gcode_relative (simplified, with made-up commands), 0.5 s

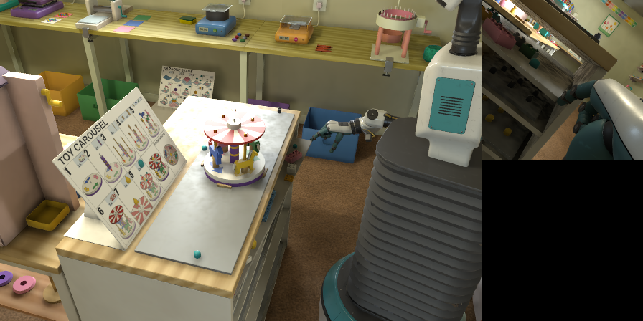R 459 -220 670, 51 27 -82, 73 37 58, 67, tips 15 -12 123, 27 96 127, 6 44 75, -10 40 66, -21 39 59. Base. Camera -44 1236 1652, 43 -69 -58, -85 -53 0

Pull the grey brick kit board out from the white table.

G91 G1 X-20.1 Y-4.8 Z12.1 A0.0 B0.0 C0.1 S71.2
M100 (index) -14.3 10.6 -2.4
M100 (base) 0.0 -0.2 -0.1
